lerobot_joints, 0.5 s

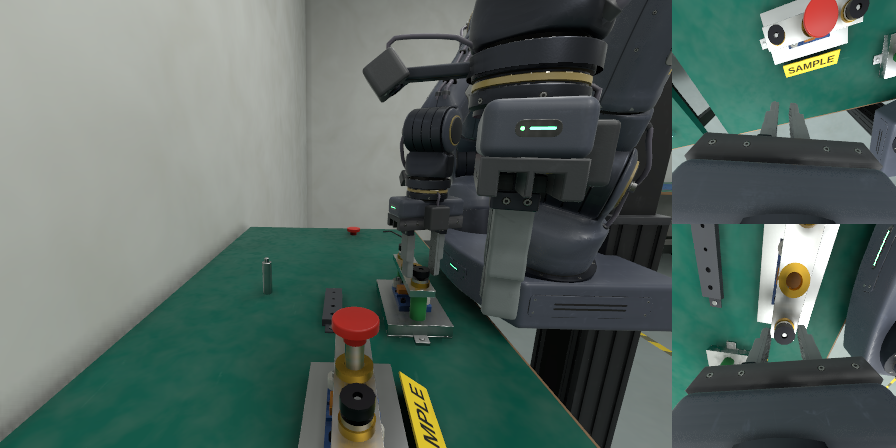R joints -78 59 -25 94 15 49 124, 278 183 116, 0 0 -100, -96 -27 0, 38. L joints 50 4 10 103 -18 61 -54, 302 486 217, 0 0 -100, -35 -94 0, 15. Torso joints 509. Base. Camera 413 696 314, 2 -97 -23, -100 -2 1
{"right_j1.pos": -77.6, "right_j2.pos": 58.5, "right_j3.pos": -24.7, "right_j4.pos": 93.8, "right_j5.pos": 14.7, "right_j6.pos": 49.5, "right_j7.pos": 123.6, "right_grip.pos": 35, "left_j1.pos": 50.4, "left_j2.pos": 3.6, "left_j3.pos": 9.8, "left_j4.pos": 103.0, "left_j5.pos": -18.1, "left_j6.pos": 61.2, "left_j7.pos": -54.3, "left_grip.pos": 13, "t1.pos": 508.9, "forward.pos": 0.0, "left.pos": 0.0, "turn_left.pos": 0.0}

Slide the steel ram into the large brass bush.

{"right_j1.pos": -73.5, "right_j2.pos": 54.7, "right_j3.pos": -25.1, "right_j4.pos": 91.1, "right_j5.pos": 11.0, "right_j6.pos": 54.7, "right_j7.pos": 115.9, "right_grip.pos": 35, "left_j1.pos": 50.4, "left_j2.pos": 3.6, "left_j3.pos": 9.8, "left_j4.pos": 103.0, "left_j5.pos": -18.1, "left_j6.pos": 61.2, "left_j7.pos": -54.3, "left_grip.pos": 13, "t1.pos": 508.9, "forward.pos": 0.0, "left.pos": 0.2, "turn_left.pos": 0.0}
